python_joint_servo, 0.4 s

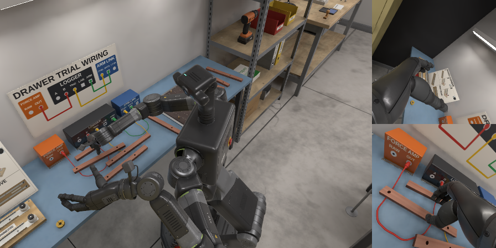R joints 77 -7 -83 65 31 -94 98, 569 90 902, 10 2 -99, 89 -46 8, 39, tips 15 20 124, 21 74 125, 4 74 125, -12 75 122, -27 76 109. L joints 101 132 -43 143 -100 62 -48, 256 457 1308, 96 -23 -14, -22 -97 9, 96, tips 15 12 123, 21 -106 124, 4 -106 125, -13 -107 122, -28 -104 102. Torso joints 288. Base. Camera -199 741 1994, 26 -65 -71, -93 -37 0
right.servo_j([1.350, -0.128, -1.451, 1.134, 0.540, -1.637, 1.703])
right.gripper.move(0.039)
right.move_thumb(0.015, 0.020, 0.124)
right.move_index(0.021, 0.074, 0.125)
right.move_middle(0.004, 0.074, 0.125)
right.move_ring(-0.012, 0.075, 0.122)
right.move_little(-0.027, 0.076, 0.109)
left.servo_j([1.757, 2.302, -0.749, 2.492, -1.746, 1.082, -0.834])
left.gripper.move(0.096)
left.move_thumb(0.015, 0.012, 0.123)
left.move_index(0.021, -0.106, 0.124)
left.move_middle(0.004, -0.106, 0.125)
left.move_ring(-0.013, -0.107, 0.122)
left.move_little(-0.028, -0.104, 0.102)
torso.move(0.288)
base.move(0.000, 0.000, 0.000)

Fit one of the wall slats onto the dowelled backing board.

right.servo_j([1.371, -0.151, -1.470, 1.036, 0.645, -1.594, 1.728])
left.servo_j([1.757, 2.302, -0.749, 2.492, -1.745, 1.082, -0.834])
